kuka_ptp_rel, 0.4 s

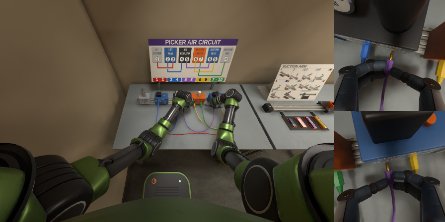R joints 21 24 83 37 -97 75, 651 -379 36, 32 -16 -93, -12 -99 12, 5, tips 0 -10 126, 12 13 132, -12 13 131. L joints -34 34 66 15 -66 121, 651 -136 35, 32 17 -93, 14 -98 -13, 6, tips 0 9 127, 12 -13 132, -12 -14 131. Torso joints 629. Base. Head 0 56. Camera 106 -2 773, 56 0 -83, 0 -100 0

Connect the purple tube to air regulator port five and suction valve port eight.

R: PTP_REL {A1 -0.64, A2 2.53, A3 -4.13, A4 -0.23, A5 1.58, A6 -0.42}
R: GRIP(0.0)
R: SET_index({index_x 0.0, index_y -1.0, index_z 0.0})
R: SET_middle({middle_x 0.0, middle_y -0.9, middle_z 0.1})
L: PTP_REL {A1 0.87, A2 2.86, A3 -5.11, A4 0.83, A5 1.88, A6 -1.55}
L: GRIP(0.0)
